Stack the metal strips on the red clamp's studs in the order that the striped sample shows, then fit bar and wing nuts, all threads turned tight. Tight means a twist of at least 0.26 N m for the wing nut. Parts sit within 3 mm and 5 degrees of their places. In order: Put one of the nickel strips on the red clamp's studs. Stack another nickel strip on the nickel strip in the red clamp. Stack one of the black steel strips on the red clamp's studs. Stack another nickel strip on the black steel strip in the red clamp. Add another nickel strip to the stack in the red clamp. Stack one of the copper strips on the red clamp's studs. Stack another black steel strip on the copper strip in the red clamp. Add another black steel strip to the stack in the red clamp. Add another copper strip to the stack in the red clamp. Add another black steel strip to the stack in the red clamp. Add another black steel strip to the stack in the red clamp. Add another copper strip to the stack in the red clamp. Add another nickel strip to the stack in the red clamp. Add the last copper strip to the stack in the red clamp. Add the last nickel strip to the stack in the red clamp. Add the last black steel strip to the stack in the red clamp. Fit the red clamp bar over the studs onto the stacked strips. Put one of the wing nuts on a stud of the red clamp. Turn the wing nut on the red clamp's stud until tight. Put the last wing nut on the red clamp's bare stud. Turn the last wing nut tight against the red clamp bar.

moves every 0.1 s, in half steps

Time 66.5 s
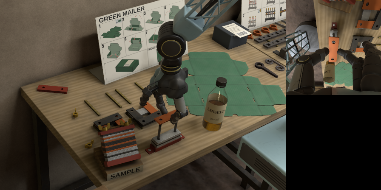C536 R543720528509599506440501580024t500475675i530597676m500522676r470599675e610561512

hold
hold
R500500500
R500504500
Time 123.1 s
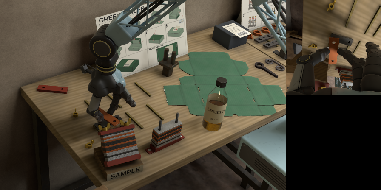C536 R492732538502600503563496577023t500476675i530605672m500522678r470603673e573584511

R552426512500438500500
R580450514499438498500
R598466510499438498500i500495502
R605474493499438498500
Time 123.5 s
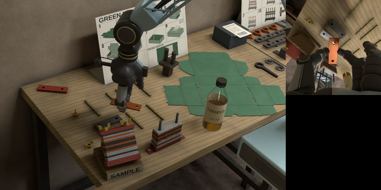C536 R510720540500600504517496599023t500476675i530597675m500522678r470603673e589572516

R606476476499438498500
R604476464499438498500
R600476459499440498500
R596480460499440498500
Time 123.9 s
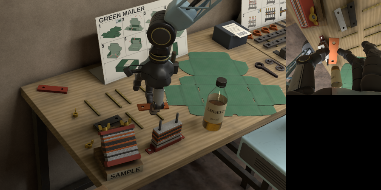C536 R529715534498600504477496597023t500476675i530595676m500522678r470603673e609562514

R588490465499440498500
R562510476499448496500
R532528488499460498500
R509526495499478498500
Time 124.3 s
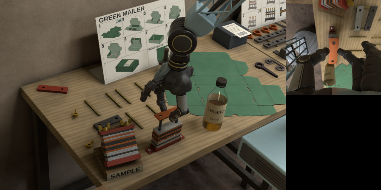C536 R542718528497600503441496580023t500476675i530595676m500522678r470603673e618558513

R504510499
R502498499499500498500
hold
hold
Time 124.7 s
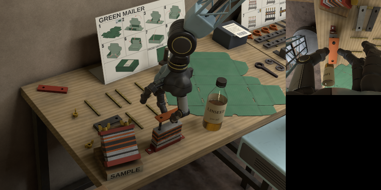C536 R543718528498600503440496580023t500476675i530595676m500522678r470603673e617559514

R500500500500500500500
R499502498
R499508498
R500514500
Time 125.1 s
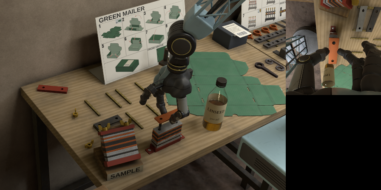C536 R543719528498600503440496580023t500476675i530595676m500522678r470603673e616559514

R500528500
R500540500
R500542500
R501532502t500521492m500467485r500504498
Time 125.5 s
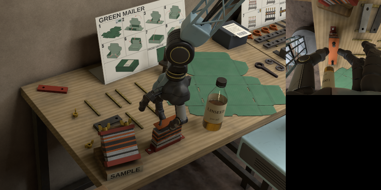C536 R542726528498600503440496580023t500476675i530595676m500522677r470603673e610561516

R503522501t500507498m500488497r500501499
R501524502t500499500m500500501r500499500
Rm500500501r500499501
Rt500499500m500500499
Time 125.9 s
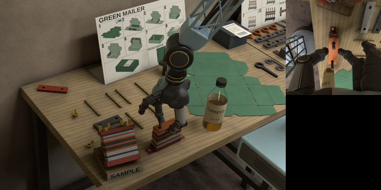C536 R542729528498600503440497580027t500473675i530595676m500523678r470603673e607563517

Rm500500499
Rt500498500i500504498m500503499r500502499
Rt500496500m500505500
Rm500504500
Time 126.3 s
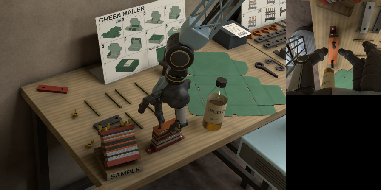C536 R542729528498600503440496580032t500471675i530597675m500527678r470605672e607563517

R502496499i500509496r500506496
R500480500t500499500i500515492r500512491
R500456500500498500500i500516490r500510493
R500428500498498501500i500514490r500506496
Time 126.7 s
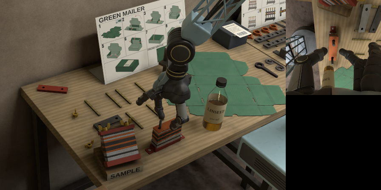C536 R543723528498600503439496579036t500469676i530613666m500529678r470614666e611561516

R496412501496498501500i500512491r500510492
R477416507495496504500i500509493r500509492
R452440514493496504500r500508493
R431490520494496502500i500502498
